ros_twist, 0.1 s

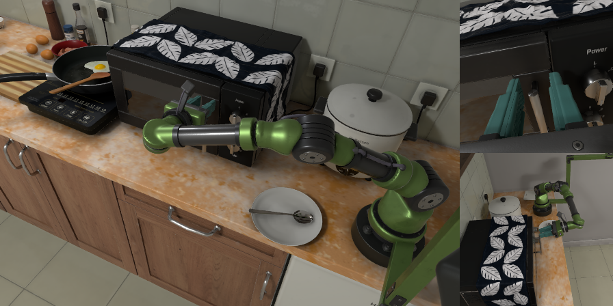R 538 37 239, 10 -96 -25, -99 -10 0, 31. Camera 149 651 768, 32 -65 -69, -87 -49 6

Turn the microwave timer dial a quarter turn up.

twist: {linear: {x: -0.143, y: 0.055, z: -0.102}, angular: {x: -0.25, y: -0.01, z: 0.01}}
gripper: {position: 0.058}
